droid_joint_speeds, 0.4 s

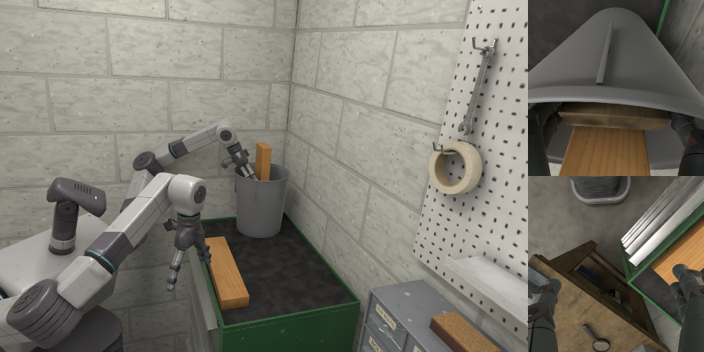R joints 134 1 -67 81 114 -115 0, 513 100 183, 0 0 -100, 0 100 0, 126, tips 0 -75 146, 12 74 147, -12 74 147. L joints 66 133 -28 84 -70 90 106, 370 710 231, 35 32 -88, -69 72 -2, 117, tips 0 68 146, 12 -66 147, -12 -67 146. Torso joints 111. Camera 1034 -571 772, -40 85 -34, 89 45 6

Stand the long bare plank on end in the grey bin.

[0.00, 0.00, 0.00, 0.00, 0.00, 0.00, 0.00, 0.00, 0.000, 0.000, 0.000, 0.000, 0.000, 0.000, 0.000, 0.000, 0.000, -0.05, 0.01, 0.05, -0.05, 0.02, 0.03, -0.02, 0.03, 0.000, 0.000, 0.000, 0.000, 0.000, 0.000, 0.000, 0.000, 0.000, 0.000]
